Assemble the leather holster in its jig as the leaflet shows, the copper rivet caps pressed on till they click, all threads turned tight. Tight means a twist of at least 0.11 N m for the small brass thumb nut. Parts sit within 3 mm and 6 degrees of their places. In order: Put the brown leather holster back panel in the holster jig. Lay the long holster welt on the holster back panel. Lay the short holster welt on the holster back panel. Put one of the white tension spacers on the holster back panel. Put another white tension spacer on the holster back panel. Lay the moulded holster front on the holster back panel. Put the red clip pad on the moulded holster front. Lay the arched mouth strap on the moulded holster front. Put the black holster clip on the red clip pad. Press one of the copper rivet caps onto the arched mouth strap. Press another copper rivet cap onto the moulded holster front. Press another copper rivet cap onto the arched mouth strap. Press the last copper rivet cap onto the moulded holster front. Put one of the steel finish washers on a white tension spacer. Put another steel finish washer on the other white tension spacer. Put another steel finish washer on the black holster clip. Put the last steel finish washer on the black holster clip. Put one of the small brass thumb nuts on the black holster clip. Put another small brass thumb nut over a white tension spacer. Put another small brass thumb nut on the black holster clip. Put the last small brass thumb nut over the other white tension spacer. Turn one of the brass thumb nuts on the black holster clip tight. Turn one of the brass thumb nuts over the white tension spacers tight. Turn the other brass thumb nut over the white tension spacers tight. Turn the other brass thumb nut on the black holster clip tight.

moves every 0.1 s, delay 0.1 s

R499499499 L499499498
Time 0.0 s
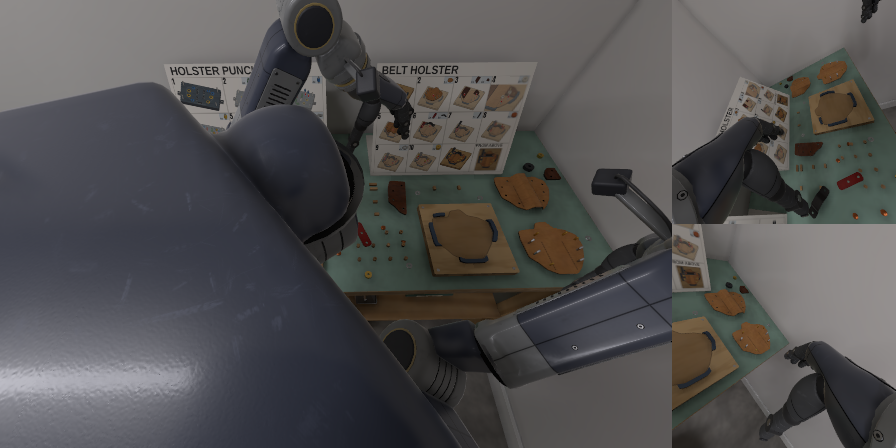C559 R600598285500600500591500541096t515488623i521606624m504606625r487607622l472604602e526601255 L518586347500600500409500459096t515512623i521394624m504394625r487393622l472396602e448595340 E566558

R499496499 L499496499
R500490498e500491500 L500489499e500491500
R500482498e500482499 L500482498e501483499
R500477498e500478500 L500478498e500479499
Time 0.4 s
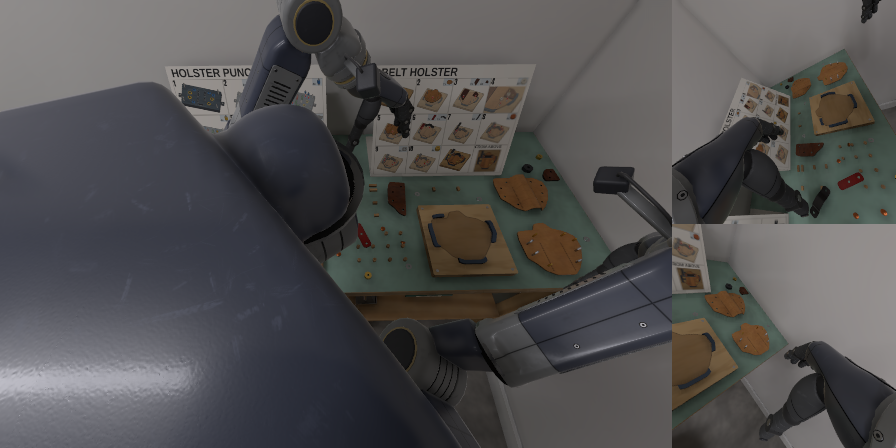C559 R600598285500600500591500541096t515488623i521606624m504606625r487607622l472604602e526602255 L518585347500600500409500459096t515512623i521394624m504394625r487393622l472396602e447596340 E566558

R499478498e500479500 L499478498e500479500
R499482499e499481499 L499481498e500482499
R499489499e499488499 L499488499e500490498
hold
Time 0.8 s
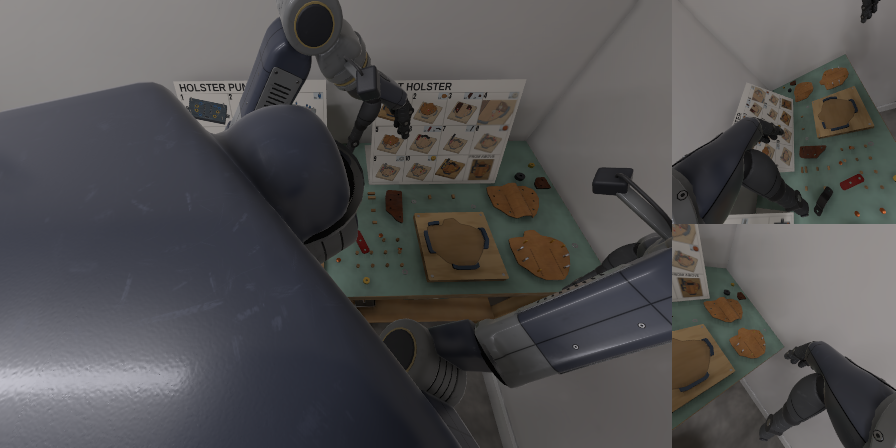C559 R600598286500600500591500541096t515488623i521606624m504606625r487607622l472604602e526602255 L518586347500600500409500459096t515512623i521394624m504394625r487393622l472396602e447596340 E566558

hold
L500499498
hold
hold
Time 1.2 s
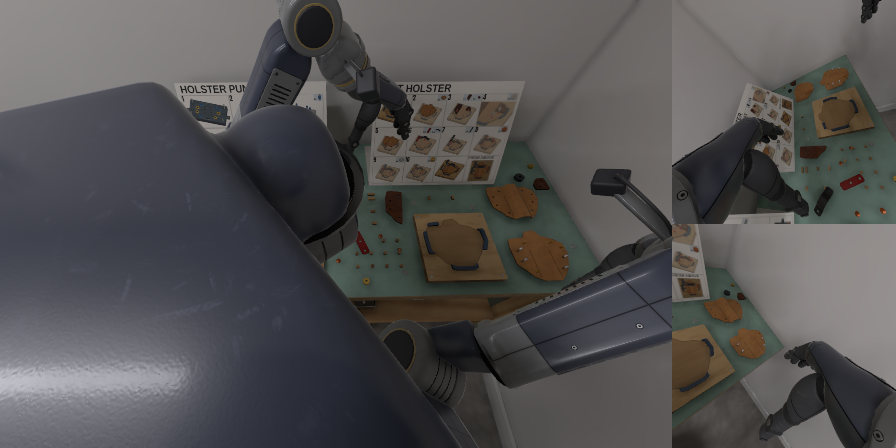C559 R600598285500600500591500541096t515488623i521606624m504606625r487607622l472604602e526601255 L518586347500600500409500459096t515512623i521394624m504394625r487393622l472396602e447595340 E566558

B500500502
B502498508
B504496516
B505494525
B507493533
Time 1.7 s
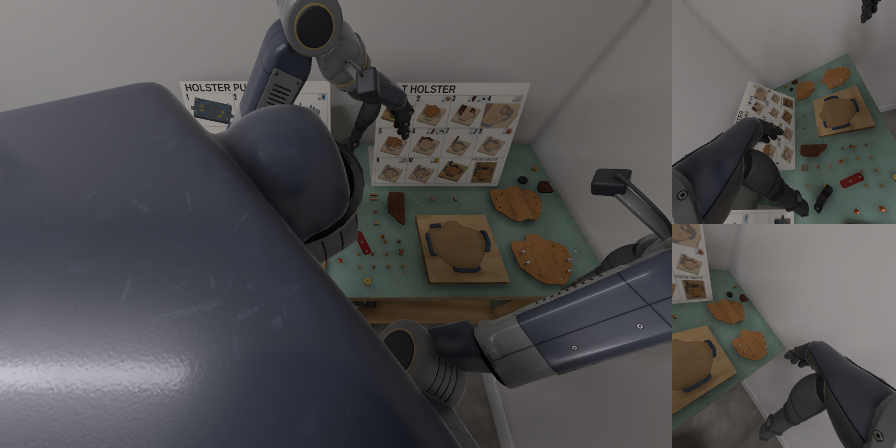C559 R600598285500600500591500541096t515488623i521606624m504606625r487607622l472604602e526601255 L518586347500600500409500459096t515512623i521394624m504394625r487393622l472396602e448595340 E566558

B509491541
B510489548
B512488555
B514487561
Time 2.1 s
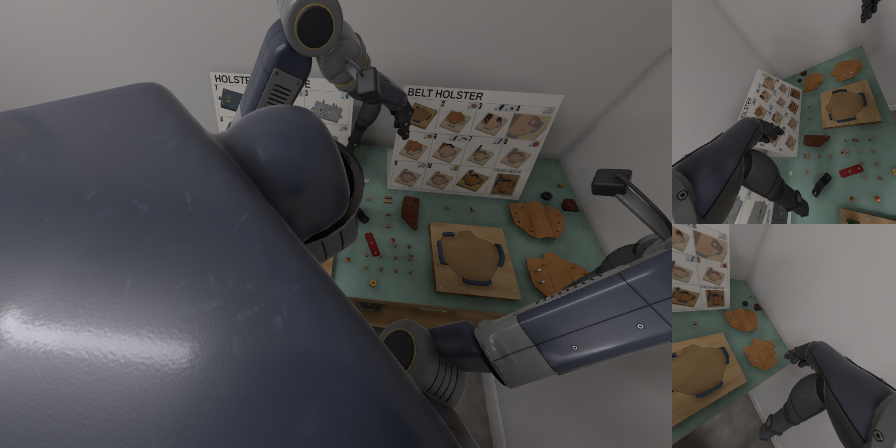C559 R600598285500600500591500541096t515488623i521606624m504606625r487607622l472604602e526601255 L518586347500600500409500459096t515512623i521394624m504394625r487393622l472396602e448595340 E566558

B515486566
B515485570
B516484574
B517483577
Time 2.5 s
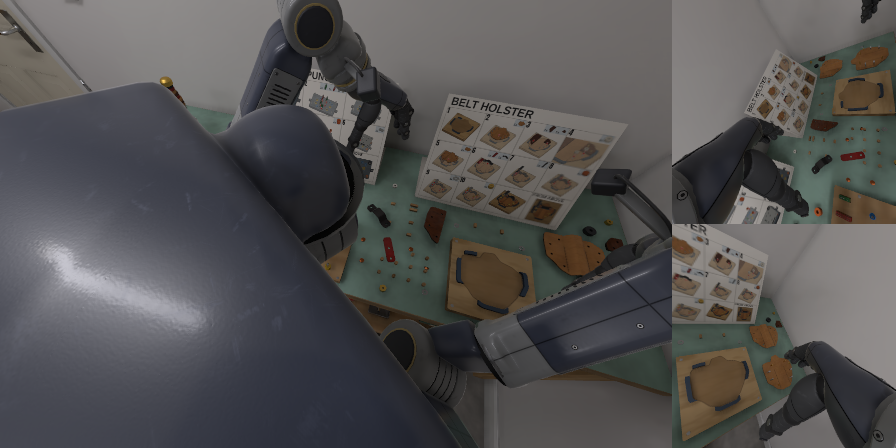C559 R600598285500600500591500541096t515488623i521606624m504606625r487607622l472604602e526601255 L518586347500600500409500459096t515512623i521394624m504394625r487393622l472396602e447595340 E566558

B518483579
B518483580
B518483580
B517483579
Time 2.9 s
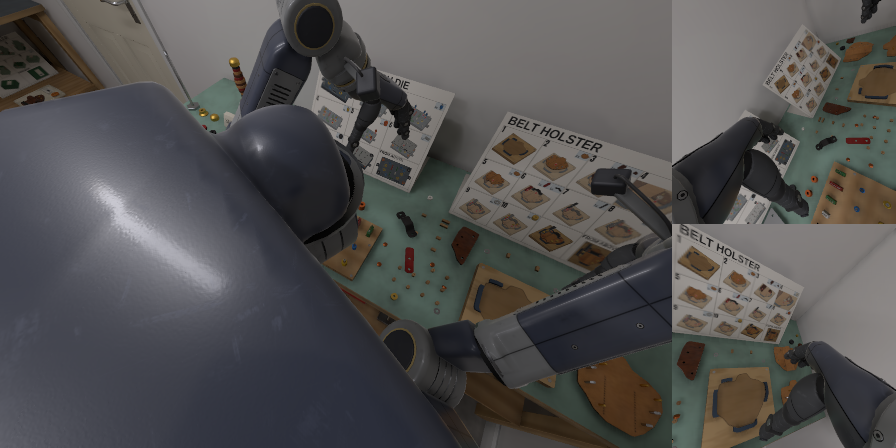C559 R600598286500600500591500541096t515488623i521606624m504606625r487607622l472604602e526601255 L518586347500600500409500459096t515512623i521394624m504394625r487393622l472396602e448595340 E566558

B517484578
R499499498 B517484575
B516484571
B514486566
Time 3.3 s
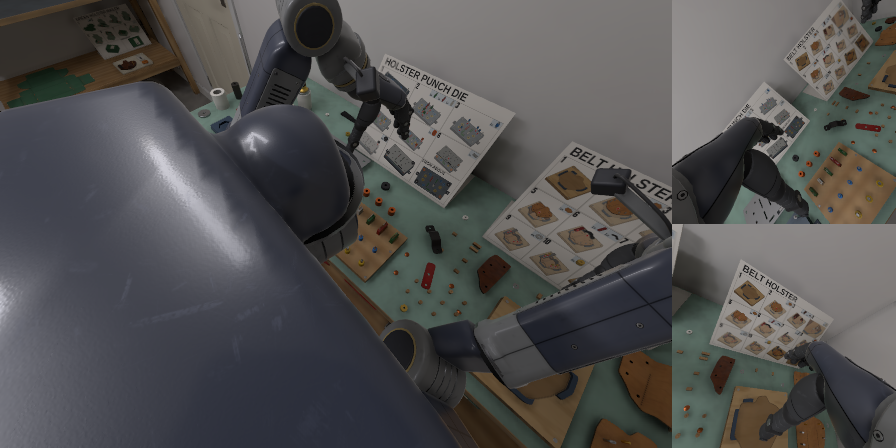C559 R600598286500600500591500541096t515488623i521606624m504606625r487607622l472604602e526601255 L518586347500600500409500459096t515512623i521394624m504394625r487393622l472396602e448595340 E566558

B513487561
B512488555
B511489548
B509491541
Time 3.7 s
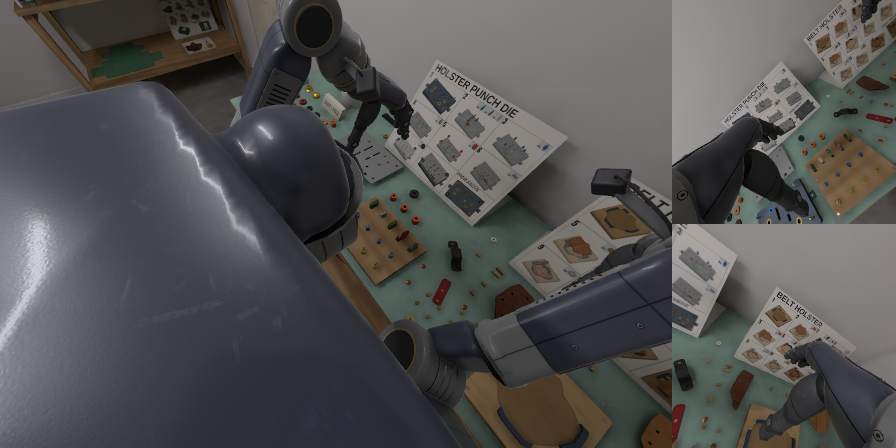C559 R600598285500600500591500541096t515488623i521606624m504606625r487607622l472604602e526601255 L518586347500600500409500459096t515512623i521394624m504394625r487393622l472396602e447595340 E566558

B507493534
B505494525
B504496517
B502498509
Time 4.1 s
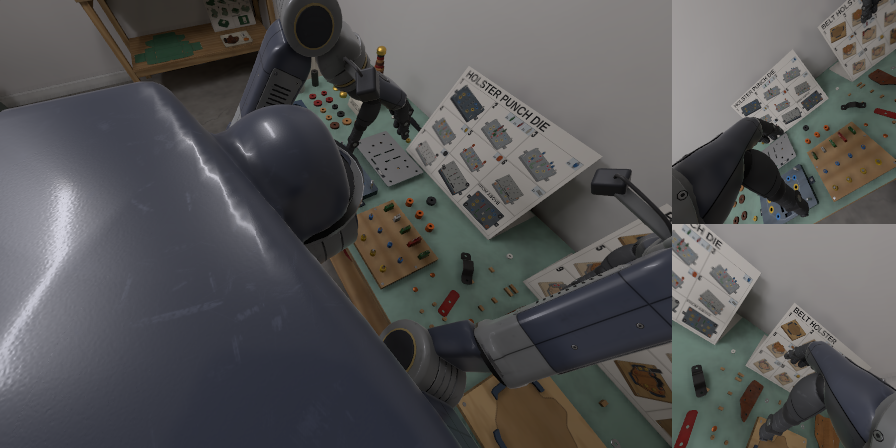C559 R600598285500600500591500541096t515488623i521606624m504606625r487607622l472604602e526601255 L518586347500600500409500459096t515512623i521394624m504394625r487393622l472396602e447595340 E566558

hold
hold
hold
E491499
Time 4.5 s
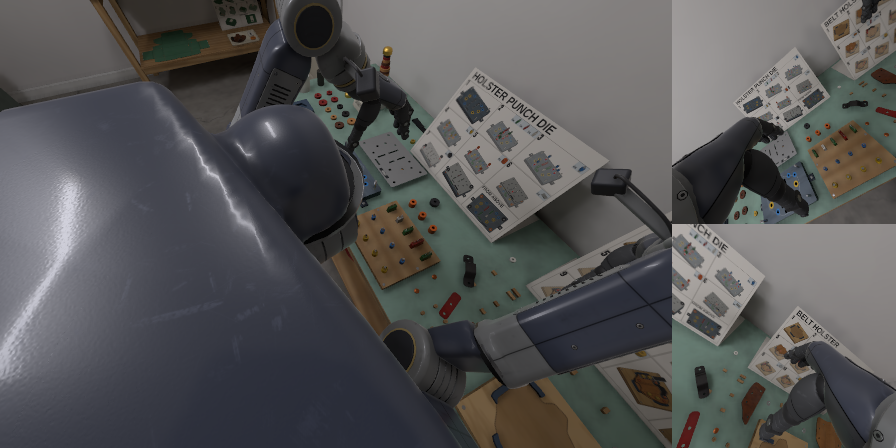C559 R600598285500600500591500541096t515488623i521606624m504606625r487607622l472604602e526601255 L518586347500600500409500459096t515512623i521394624m504394625r487393622l472396602e447595340 E566558

E469495
E437489
E404484
E378480
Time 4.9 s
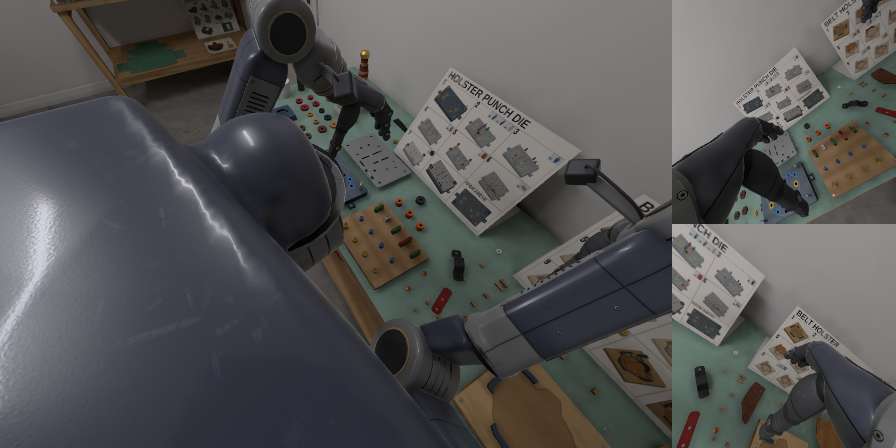C558 R593599296500600500586500551096t515488623i521606624m504606625r487607622l472604602e524601258 L505586348500600500414500449096t515512623i521394624m504394625r487393622l472396602e436595333 E559557

E362477
E359477
E369478
E391482
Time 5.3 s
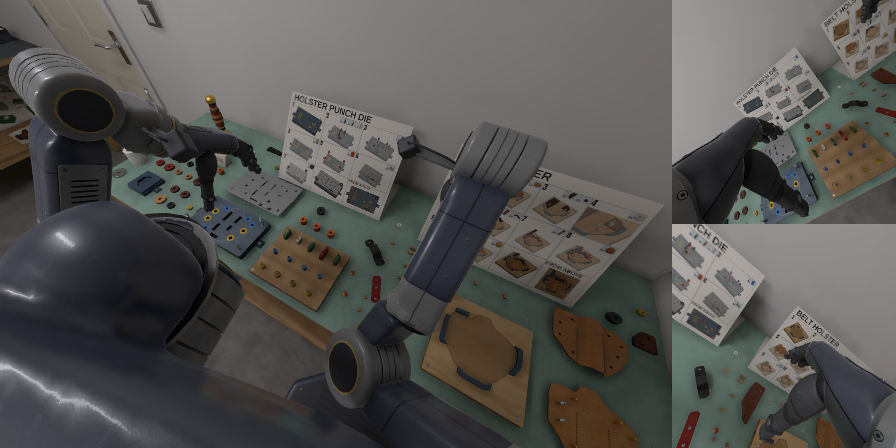C552 R545600337500600500545500589096t515488623i521606624m504606625r487607622l472604602e507603266 L443588333500600500455500411096t515512623i521394624m504394625r487393622l472396602e392597282 E527552

E423487
hold
hold
hold
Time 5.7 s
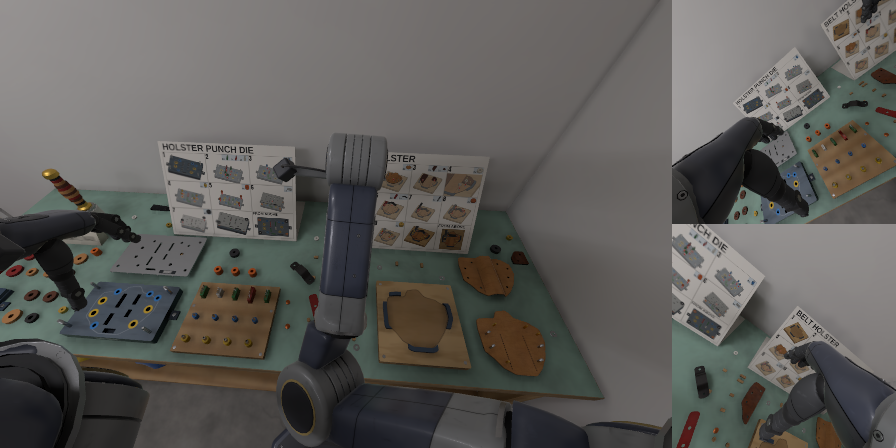C549 R502601346500600500507500600096t515488623i521606624m504606625r487607622l472604602e494604266 L409589303500600500493500400096t515512623i521394624m504394625r487393622l472396602e382598237 E504548

hold
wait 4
L501500498
L500503497499499499500
L498506496498499498500
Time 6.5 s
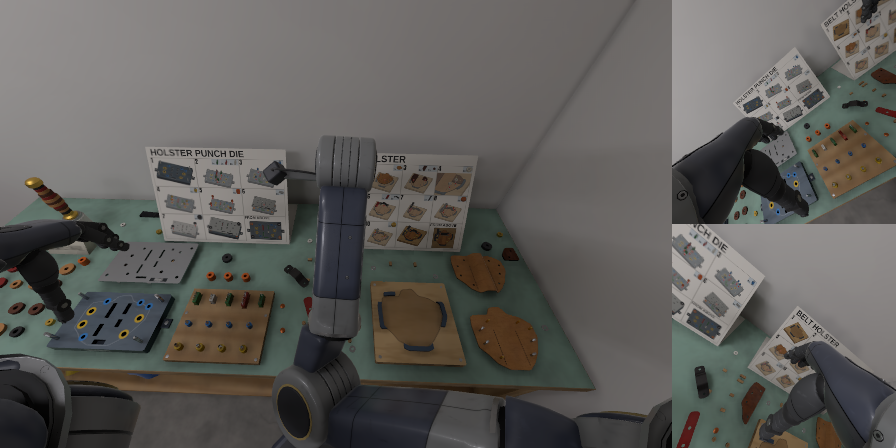C548 R499601346500600500505500600096t515488623i521606624m504606625r487607622l472604602e493604266 L407589301500600500495500400096t515512623i521394624m504394625r487393622l472396602e382598234 E503548

L497508494497498498500e504503490
L496511492496497498500e505503486
L496513491496497497500e507506485
L496516490495497495500e509508484
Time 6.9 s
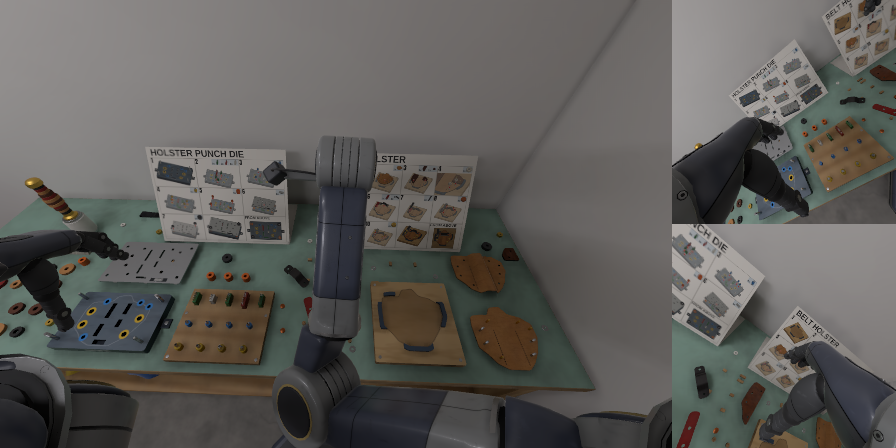C548 R499601346500600500505500600096t515488623i521606624m504606625r487607622l472604602e493604266 L406593299504600495498495400096t515512623i521394624m504394625r487393622l472396602e384600230 E503548

L496519488495497495500e511509482
L496522486494496494500e513510480
L497523484494495493500e516510480
L498525483494495492500e519511479
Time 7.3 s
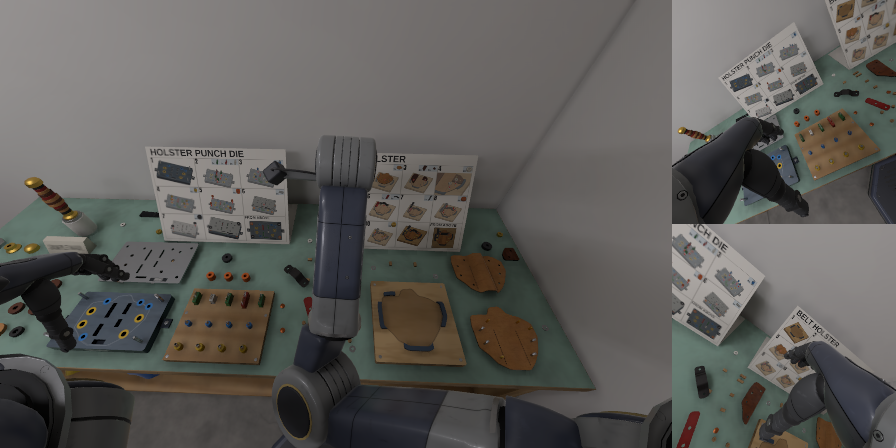C548 R499601346500600500505500600096t515488623i521606624m504606625r487607622l472604602e493604266 L404601293513598487503487401096t515512623i521394624m504394625r487393622l472396602e389604222 E503548

L500527482494496491500e521512478
L503528482494496490500e523512479
L506529482494495490500e525512480
L509530481495495489500e529513480
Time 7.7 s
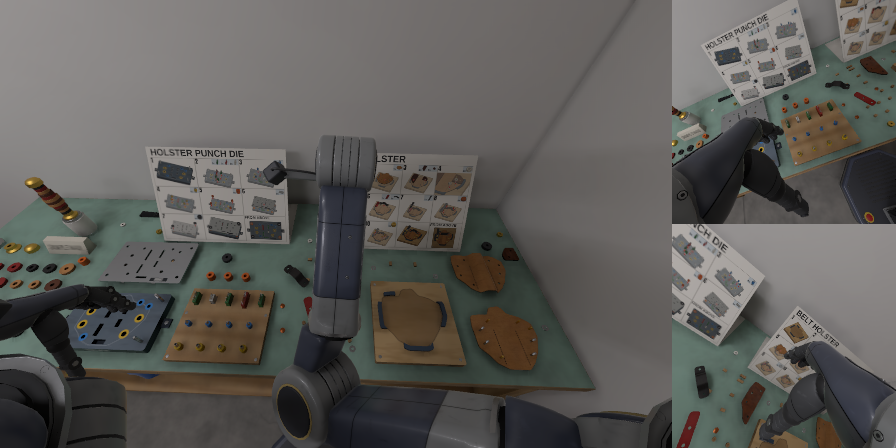C548 R499601346500600500505500600096t515488623i521606624m504606625r487607622l472604602e493604266 L404614286528594479507477403096t515512623i521394624m504394625r487393622l472396602e398609213 E503548

L512530482496496488500e532514482
L516529484497496487500e534514485
L519529487499496486500e536514487
L523527490500496486500e537514491
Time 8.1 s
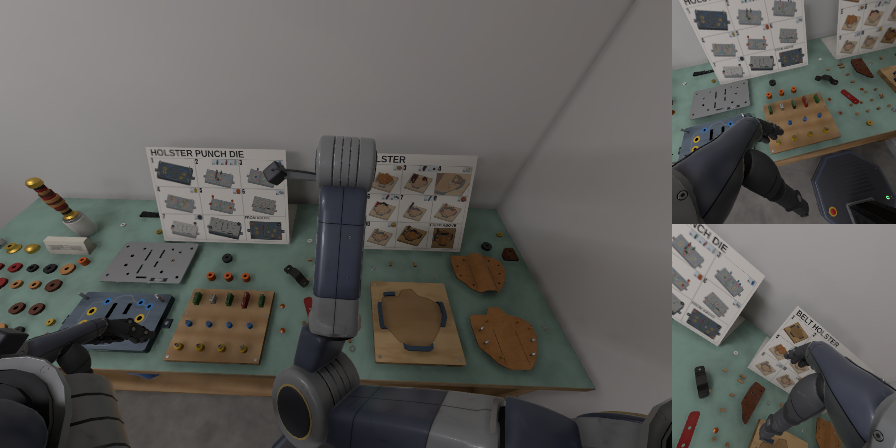C548 R499601346500600500505500600096t515488623i521606624m504606625r487607622l472604602e493604266 L410627278547585476508469405096t515512623i521394624m504394625r487393622l472396602e413616205 E503548

L526525493501496486500e538514495
L527522498503497486500
L528519503505497487500
L529517508507497488500e538514507
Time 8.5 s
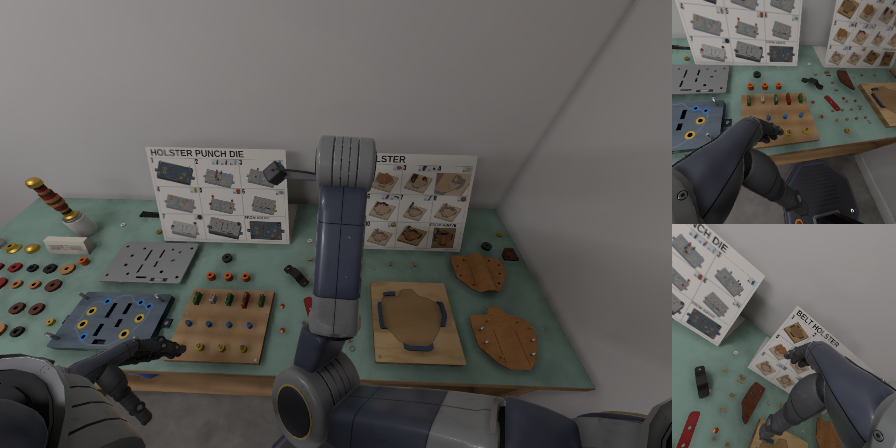C548 R499601346500600500505500600096t515488623i521606624m504606625r487607622l472604602e493604266 L422639276566573481507469405096t515512623i521394624m504394625r487393622l472396602e430622203 E503548

L529513513508498489500e536514512
L527508518510499490500e533514517
L525505522511499491500e531513521
L522502526512499492500e528512524
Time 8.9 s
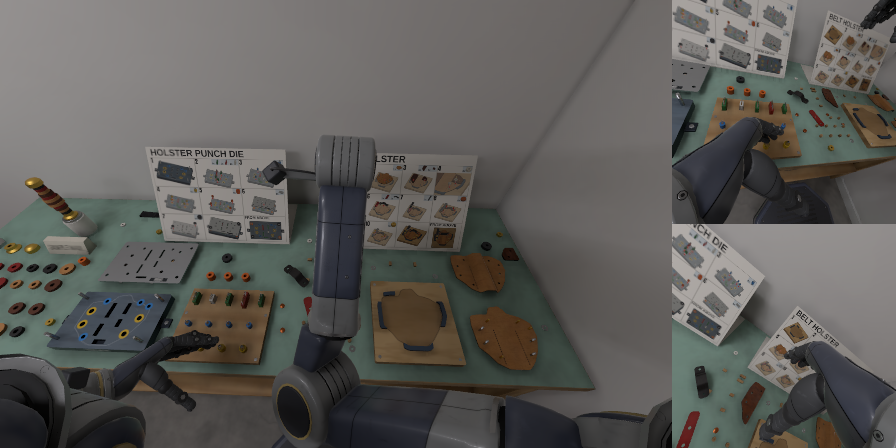C548 R499601346500600500505500600096t515488623i521606624m504606625r487607622l472604602e493604266 L435644283578562492505481402096t515512623i521394624m504394625r487393622l472396602e446629208 E503548

L518498529513499494500e523512526
L513494531513499497500e518511528
L509491533514499499500e514510530
L505488533514499501500e509509530
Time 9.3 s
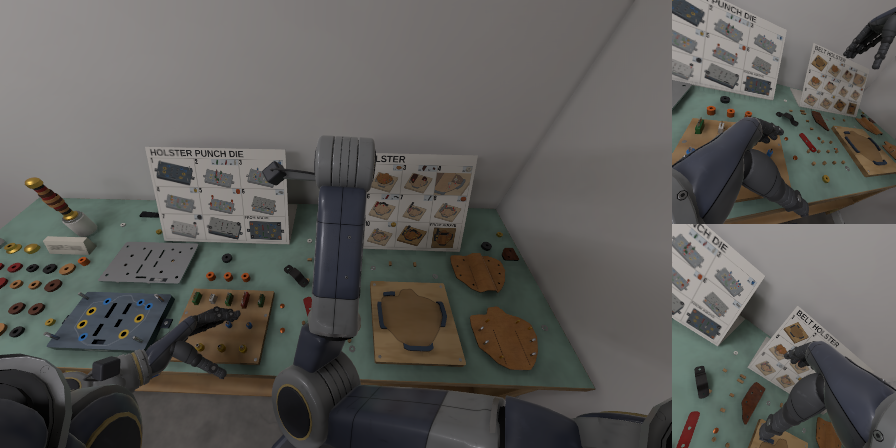C548 R499601346500600500505500600096t515488623i521606624m504606625r487607622l472604602e493604266 L443644296584554504505499400096t515512623i521394624m504394625r487393622l472396602e457634220 E503548

L500487532514500503500e504509530
L496485531514500505500e499508530
L493484529513501507500e494506529
L490484525512502510500e489505527
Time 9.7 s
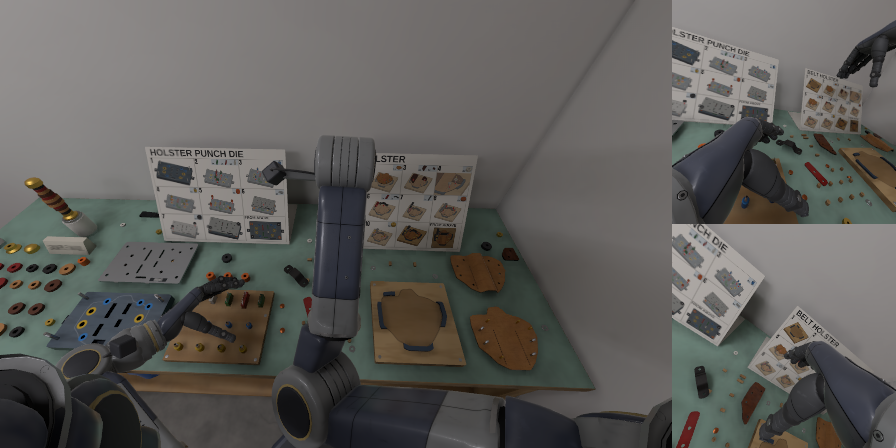C548 R499601346500600500505500600096t515488623i521606624m504606625r487607622l472604602e493604266 L442638312582555516505521402096t515512623i521394624m504394625r487393622l472396602e458638233 E503548

L488484522510503512500e484504525
L486484518509503514500
L483485514508504516500
L482487510506504517500e473501516
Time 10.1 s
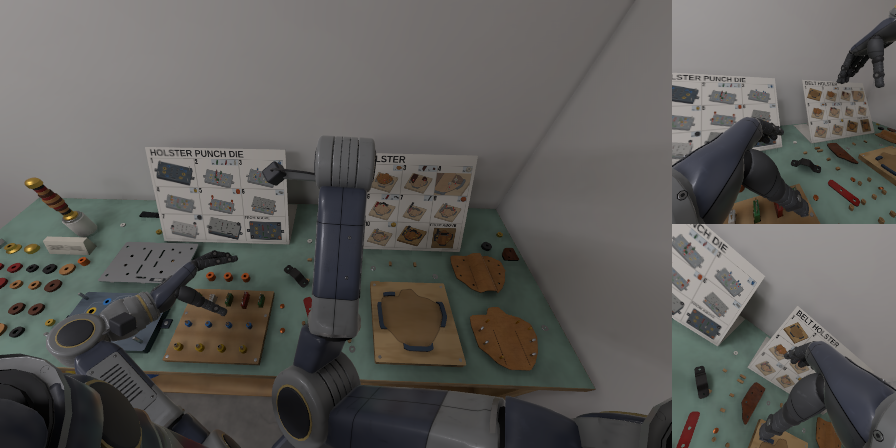C548 R499601346500600500505500600096t515488623i521606624m504606625r487607622l472604602e493604266 L436632322571566522495536407096t515512623i521394624m504394625r487393622l472396602e452640244 E503548

L481491506504504518500e471499509
L478493502503504519500e469498506
L478495499501504518500e471496504
L479497496499503518500e472495501
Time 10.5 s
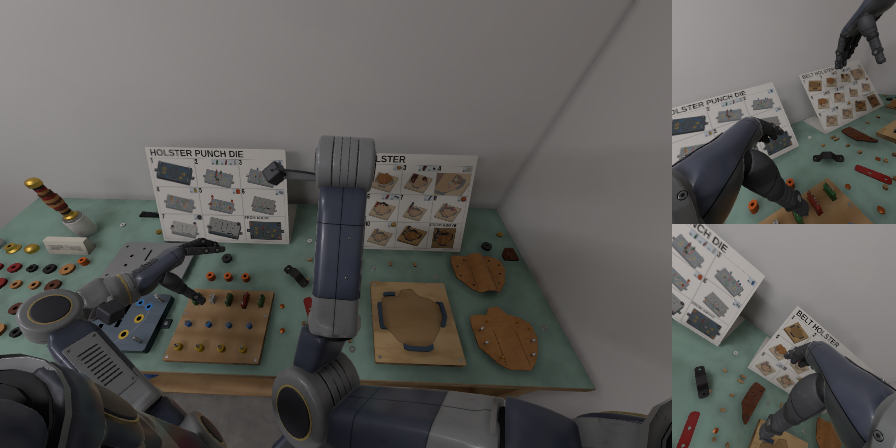C548 R499601346500600500505500600096t515488623i521606624m504606625r487607622l472604602e493604266 L426628326553582523478539410096t515512623i521394624m504394625r487393622l472396602e439639250 E503548

L479499493498503517500e473495498
L479501491497503515500e474494495
L479503490496503514500e476493493
L481504489495502513500e479493492
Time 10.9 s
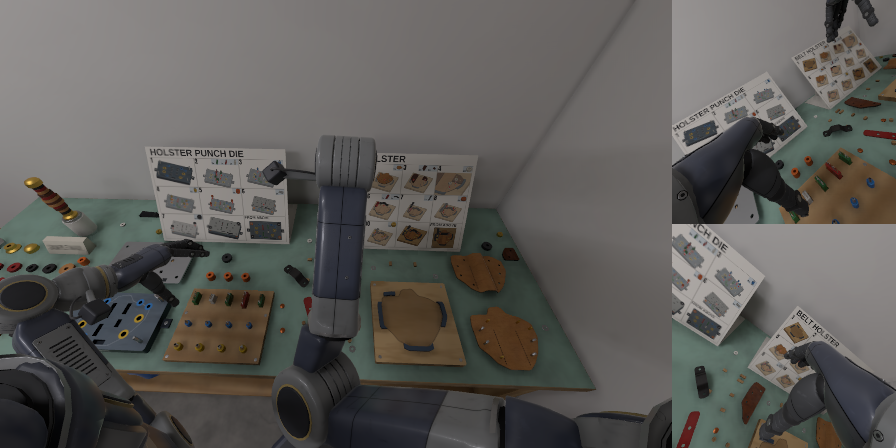C548 R499601346500600500505500600096t515488623i521606624m504606625r487607622l472604602e493604266 L416628323531593518465529411096t515512623i521394624m504394625r487393622l472396602e427637249 E503548

L482504488495502512500e481493491
L484503487495502511500e483493490
L486504487495502509500e485493490
L487504488495501508500e487494491
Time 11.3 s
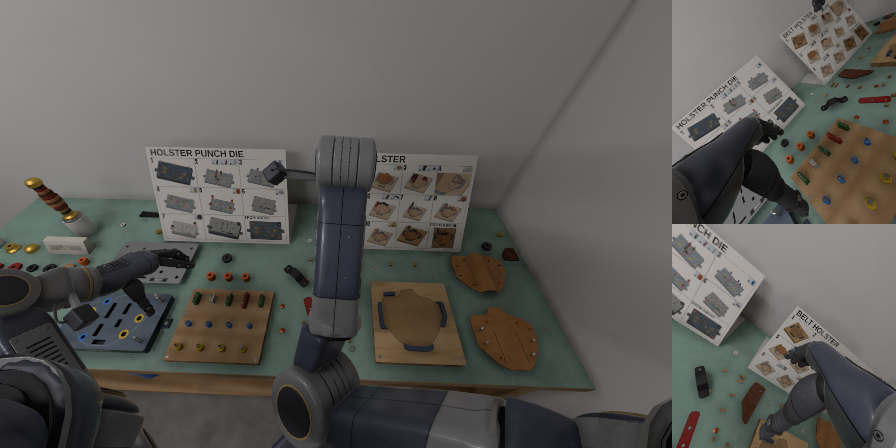C548 R499601346500600500505500600096t515488623i521606624m504606625r487607622l472604602e493604266 L406631318513599509458514410096t515512623i521394624m504394625r487393622l472396602e419634244 E503548

L489503489496501507500e489495492
L492502490496501505500e492495493
L493502492497501504500e494496494
L495502494498501503500e495497495
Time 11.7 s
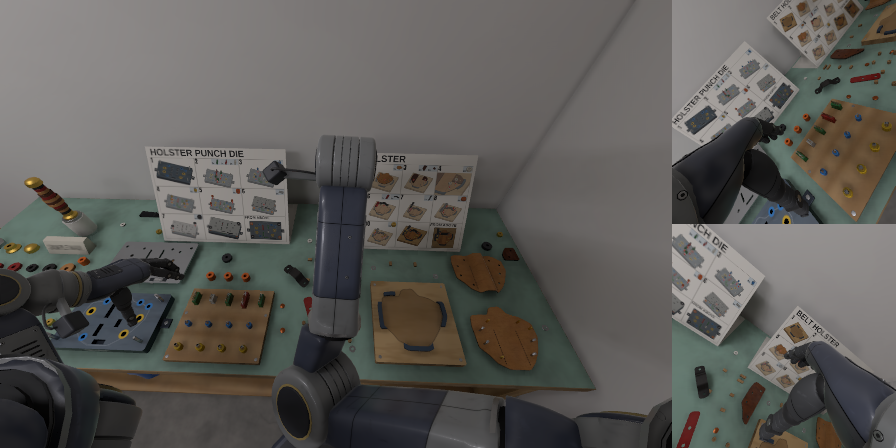C548 R499601346500600500505500600096t515488623i521606624m504606625r487607622l472604602e493604266 L401633313503600502455504411096t515512623i521394624m504394625r487393622l472396602e415632241 E503548

L498501495499500502500
L500499497
hold
hold
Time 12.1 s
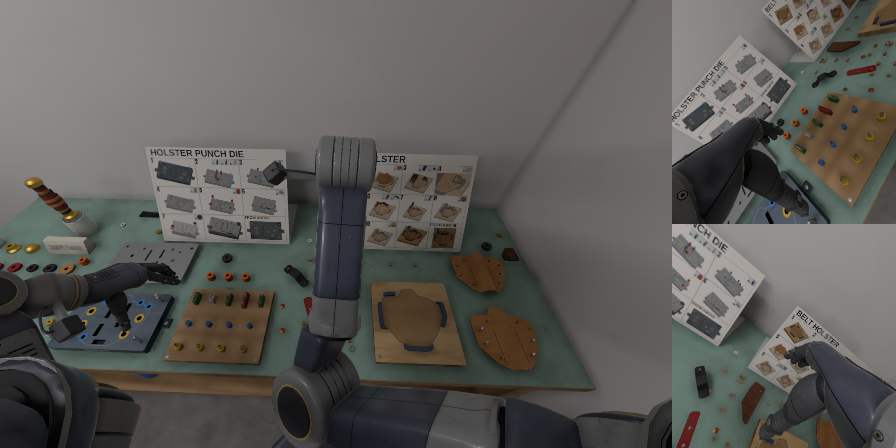C548 R499601346500600500505500600096t515488623i521606624m504606625r487607622l472604602e493604266 L399634311500600500455500411096t515512623i521394624m504394625r487393622l472396602e414631239 E503548

hold
hold
hold
L501499498
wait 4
R502499500
R503498502501500501500
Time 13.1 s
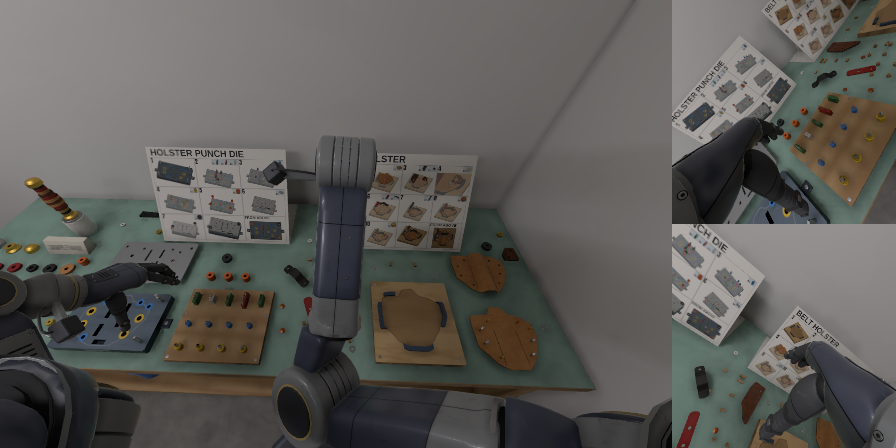C548 R499601346500600500505500600096t515488623i521606624m504606625r487607622l472604602e493604266 L399634311500600500455501411096t515512623i521394624m504394625r487393622l472396602e414631239 E503548

R505497504e504502507
R507496505502500501500e507504510
R509495507502500502500e508505511
R510494508503501502500e510504514
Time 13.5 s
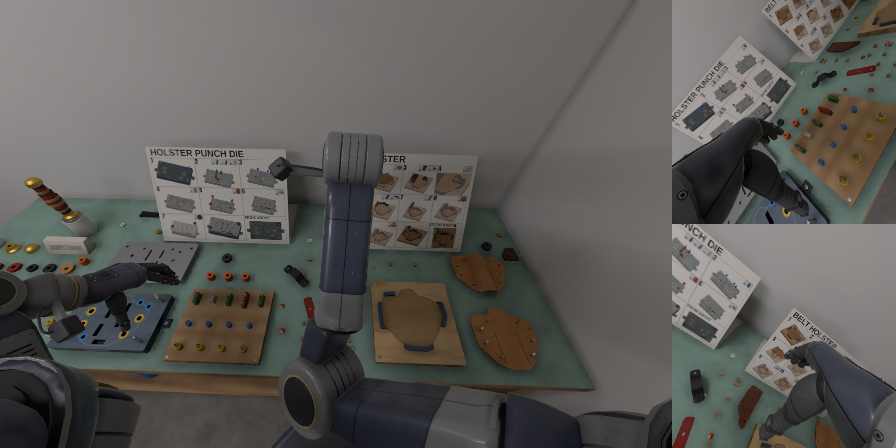C548 R501600348499600502505498600096t515488623i521606624m504606625r487607622l472604602e495605269 L399633311500600500455501411096t515512623i521394624m504394625r487393622l472396602e414631239 E503548

R511494509503501502500e512505515
R513494510503500502500e514505517
R515494511503499502500e517506518
R517494511504499501500e519507518
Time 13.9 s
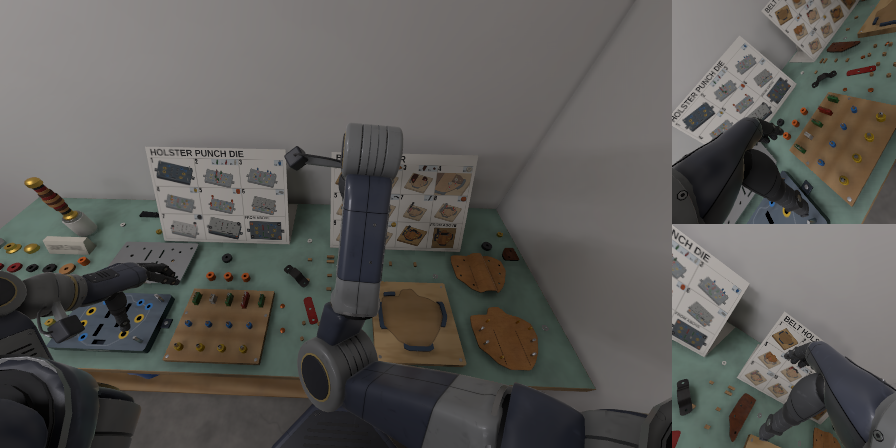C548 R506597353496600506505494600096t515488623i521606624m504606625r487607622l472604602e500607275 L399633311500600500455501411096t515512623i521394624m504394625r487393622l472396602e414631239 E503548

R519494511504499501500e521507519
R521495511503499501500e524507520
R524495510503499500500e527507519
R526496509503498499500e530508518
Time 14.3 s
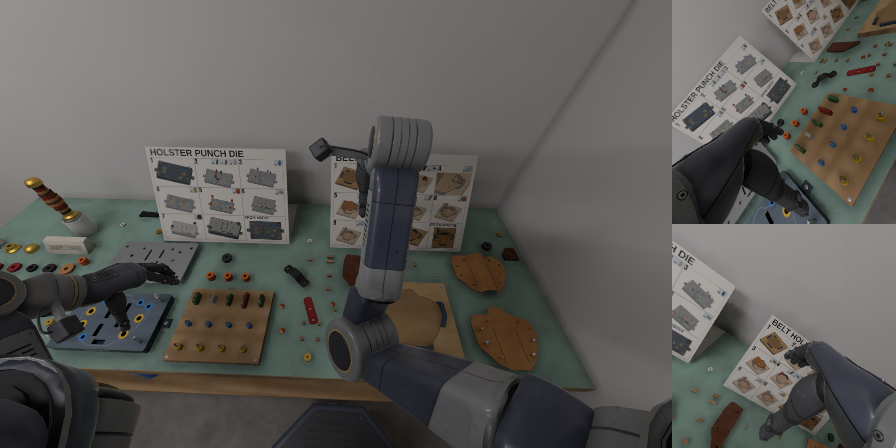C548 R514595359495599511504489599096t515488623i521606624m504606625r487607622l472604602e509610284 L399633311500600500455501411096t515512623i521394624m504394625r487393622l472396602e414631239 E503548

R528499508503498499500e533508517
R529500507502498498500e535508515
R530502505501497498500e536508513
R531504503500497498500e538508510
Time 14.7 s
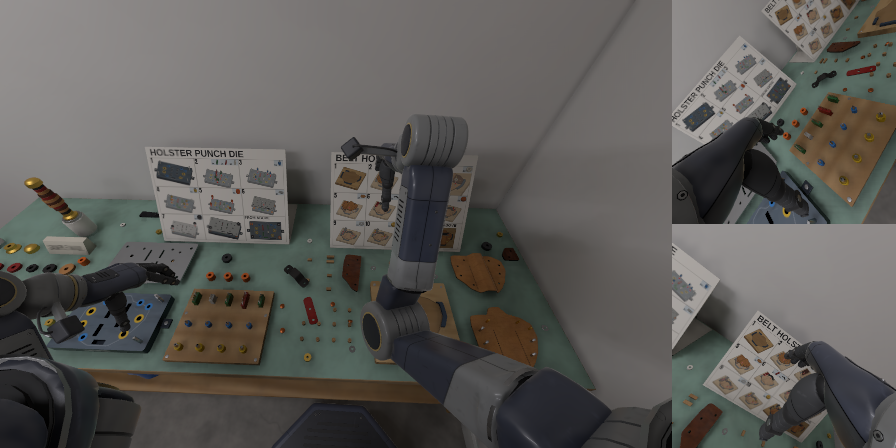C548 R526595363498599514500486599096t515488623i521606624m504606625r487607622l472604602e524614291 L399633311500600500455501411096t515512623i521394624m504394625r487393622l472396602e414631239 E503548

R532507500499497498500e540508507
R532510498498496498500e541509503
R532513495497496498500e542509499
R532515492496496498500e542509496
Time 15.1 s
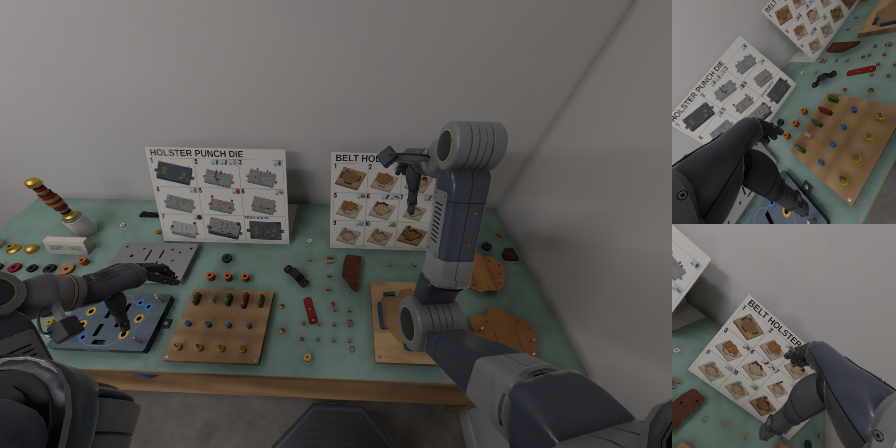C548 R540599363500599512494488599096t515488623i521606624m504606625r487607622l472604602e541617295 L399634311500600500455501411096t515512623i521394624m504394625r487393622l472396602e414631239 E503548

R531517488495495498500e541509492
R532518485495495499500e540508489
R534519484495496499500e538507485
R536518483495496498500e536506483
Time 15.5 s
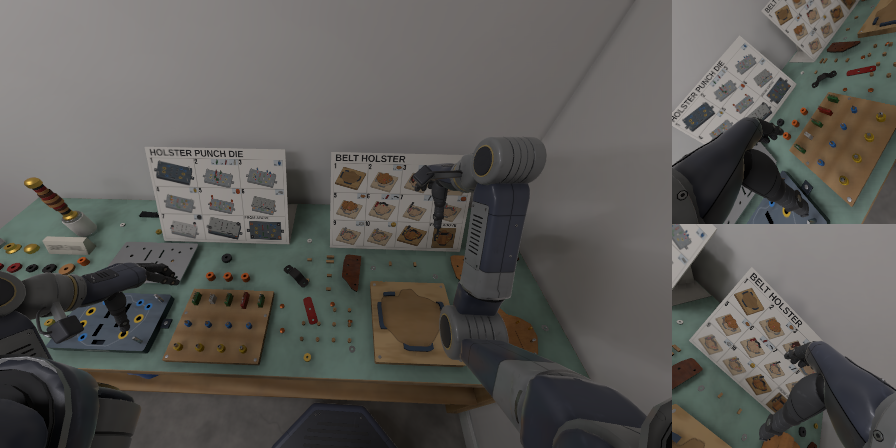C548 R554607358503600505487495599096t515488623i521606624m504606625r487607622l472604602e560621291 L399633311500600500455501411096t515512623i521394624m504394625r487393622l472396602e413631239 E503548

R539516481496496497500e534505481 L501499499
R540515480496496497500e532505479
R539514478497496498500e529504477
R536515476497496498500e526504474
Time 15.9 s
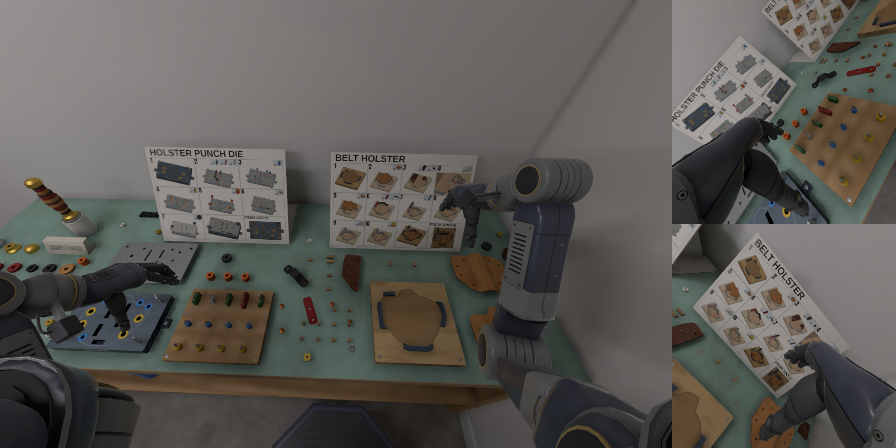C548 R571614350507600499480502598096t515488623i521606624m504606625r487607622l472604602e575624282 L399633311500600500455501411096t515512623i521394624m504394625r487393622l472396602e413631239 E503548

R533515475497496499500e523504473
R530514474497496500500e520503473
R527513473497496500500e516503472
R525512473498497500500e513503472
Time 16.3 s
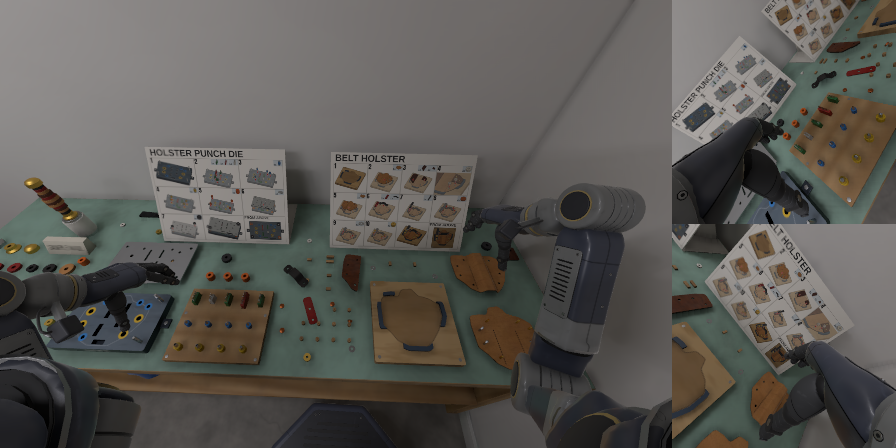C548 R586621339508600495474507596096t515488623i521606624m504606625r487607622l472604602e585626270 L399633311500600500455501411096t515512623i521394624m504394625r487393622l472396602e413631239 E503548

R523512473498497500500e511504472
R520511473499497501500e508503473
R518510474499497502500e506503474
R515509475500497502500e504502475
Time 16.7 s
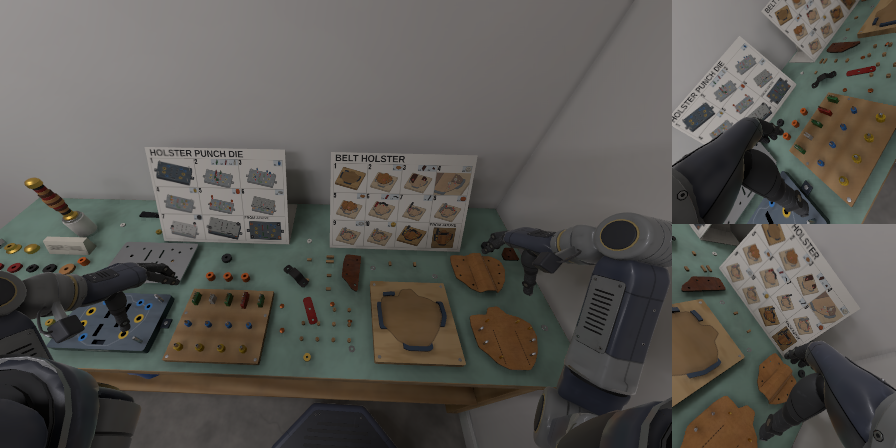C548 R595626327508600494470508595096t515488623i521606624m504606625r487607622l472604602e590628257 L399633311500600500455500411096t515512623i521394624m504394625r487393622l472396602e413631239 E503548

R513508476500497501500e502502476
R510507477500498501500e500502478
R508506479501498502500e498502480
R507505481501498502500e498502481
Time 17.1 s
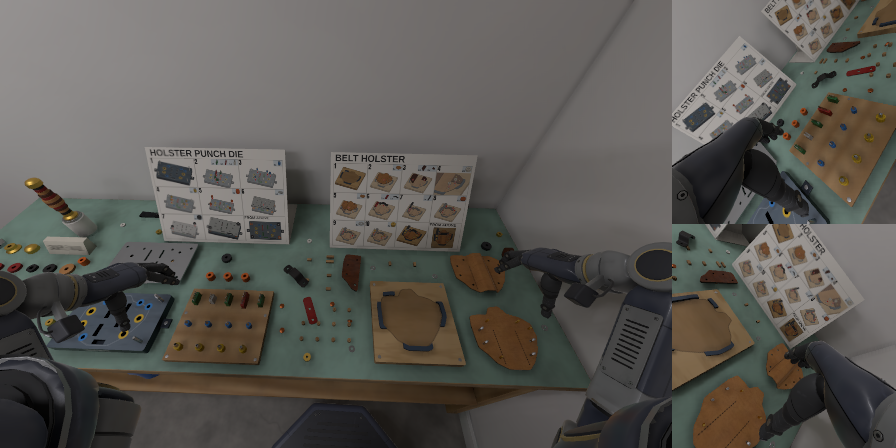C548 R600630317506600494466507594096t515488623i521606624m504606625r487607622l472604602e590629246 L399633311500600500455500411096t515512623i521394624m504394625r487393622l472396602e413631239 E503548

R505504483501498502500e498501483
R504504484502498502500e496501485
R503504486502499502500e496502487
R502503487501499502500e497501489
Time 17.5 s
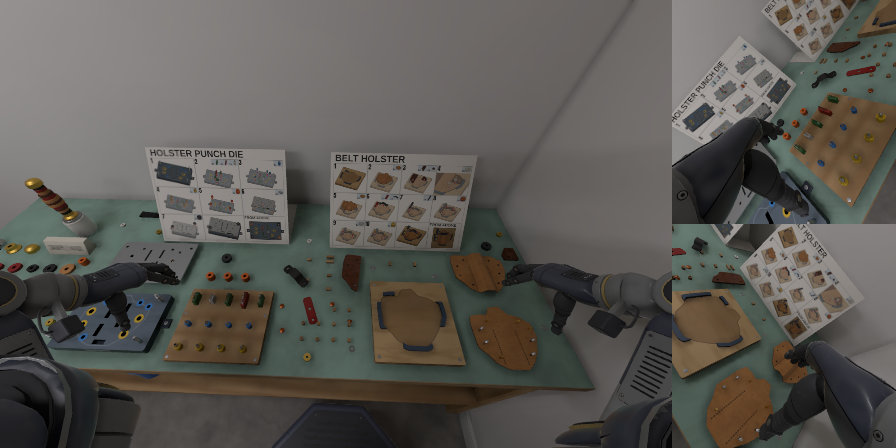C548 R603632310503600497463503593096t515488623i521606624m504606625r487607622l472604602e589630239 L399633311500600500455500411096t515512623i521394624m504394625r487393622l472396602e413631239 E503548

R502502489501499501500e497500491
R502501491501499501500e497500492
R501501493501499501500e498500494
R500501494501500501500e498501495
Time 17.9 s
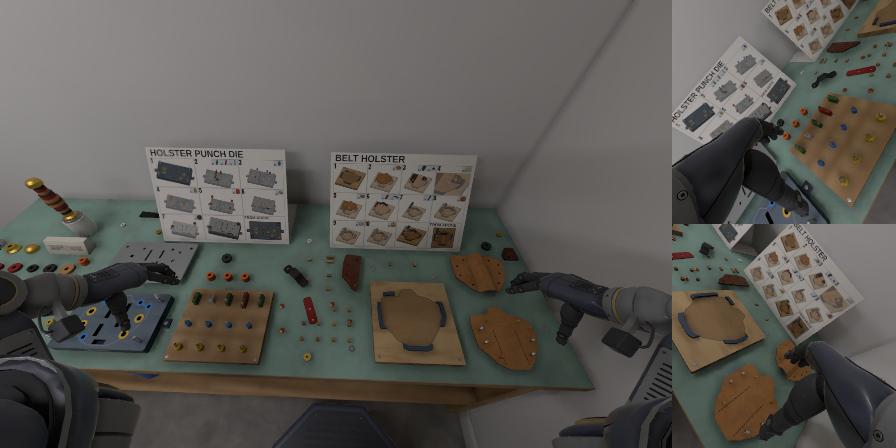C548 R603633306501600499461501592096t515488623i521606624m504606625r487607622l472604602e587631234 L399633311500600500455500411096t515512623i521394624m504394625r487393622l472396602e413631240 E503548

R500500495e498501496
hold
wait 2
Rm500498500
Ri498500500m500481499r500489501l500498501
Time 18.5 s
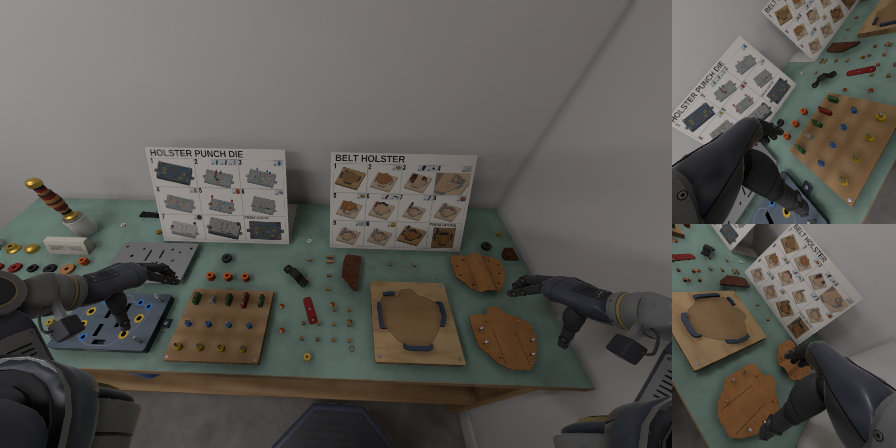C548 R603633305500600500461500592096t515488623i521606624m504606625r487607622l472604602e586631233 L399633311500600500455500411096t515512623i521394624m504394625r487393622l472396602e413631239 E503548

Ri496500500m500456485r500458494l502476507
Ri495500500m502445462r502437467l506446496
Rm502460457r503450448l507440468
Ri498500500m502483470l505463455
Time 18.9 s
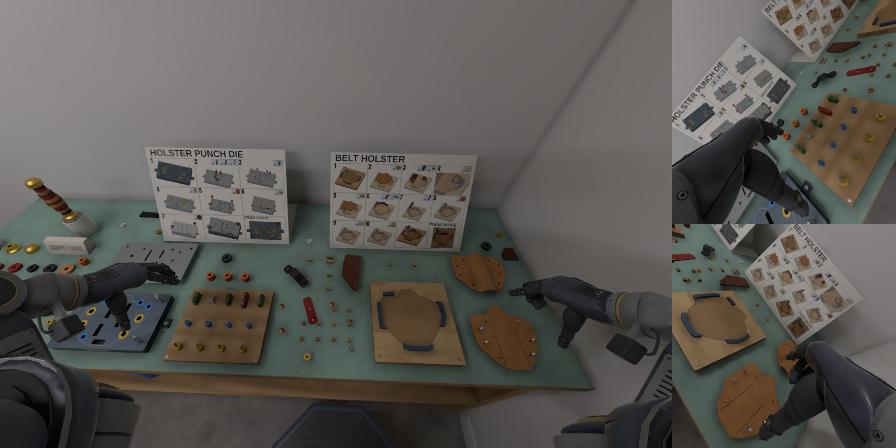C548 R603633305500600500461500592075t515488623i517605624m505552598r489549601l476561605e586631233 L399633311500600500455500411096t515512623i521394624m504394625r487393622l472396602e413631239 E503548

Rl501490465
Rm500499494l500500486
Rm500500495r500501495l500501494
B496502501
